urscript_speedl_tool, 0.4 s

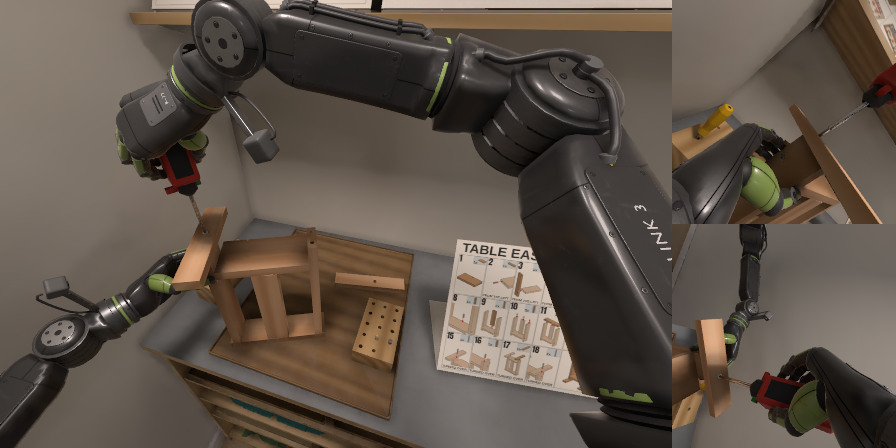R -237 175 373, -32 72 62, -85 8 -53, 36, tips 14 19 125, 23 69 125, 3 70 124, -15 71 122, -28 68 109. L -242 386 363, 98 0 20, 20 1 -98, 53, tips 14 -14 124, 21 -82 125, 4 -83 126, -13 -83 122, -27 -77 109. Base. Head -13 38. Camera 639, 0 61 79, 100 0 0

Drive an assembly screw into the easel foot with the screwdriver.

speedl(in_tool([-0.002, -0.002, -0.001, -0.13, -0.01, -0.12]), a=5) # right
rq_move(200) # right
set_thumb([0.000, 0.000, 0.000]) # right
set_index([0.000, 0.000, 0.000]) # right
set_middle([0.000, 0.000, 0.000]) # right
set_ring([0.002, -0.001, 0.000]) # right
set_little([0.000, 0.000, 0.000]) # right
speedl(in_tool([0.000, 0.000, 0.000, 0.00, 0.00, 0.00]), a=5) # left
rq_move(153) # left
set_thumb([0.000, 0.000, 0.000]) # left
set_index([0.000, 0.000, 0.000]) # left
set_middle([0.000, 0.000, 0.000]) # left
set_ring([0.000, 0.000, 0.000]) # left
set_little([0.000, 0.000, 0.000]) # left
set_base([0.000, 0.000, 0.000])
set_head([0.00, 0.00])
